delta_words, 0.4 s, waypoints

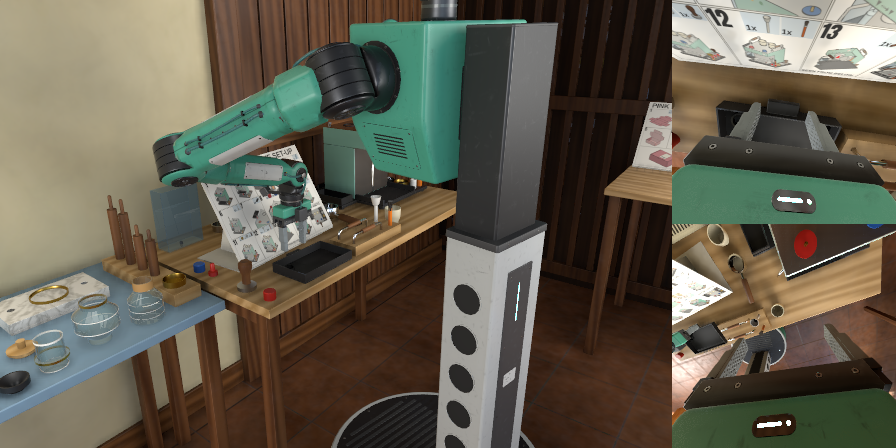R 170 222 1745, 0 100 0, 76 0 65, 110. L -135 578 1388, -1 100 1, 64 0 77, 65. Base. Camera 628, -1 35 94, 100 2 0

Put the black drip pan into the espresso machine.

R tipaway 0 L down 35 tipaway 0 B500500500
